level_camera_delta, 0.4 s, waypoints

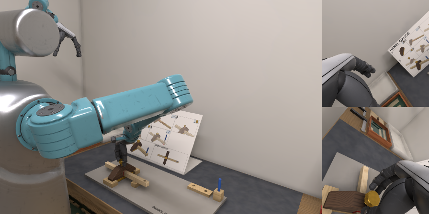R -149 456 914, 0 100 0, -47 0 88, 36, tips 15 21 124, 24 72 125, 6 72 126. L -425 19 1078, 0 100 0, -61 0 -79, 96, tips 15 12 123, 21 -106 124, 4 -106 125. Base. Camera 553, 1 23 97, 100 -4 0

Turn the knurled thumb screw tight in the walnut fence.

R501499502500452500500t499500500i500500500m500500500 L500500500
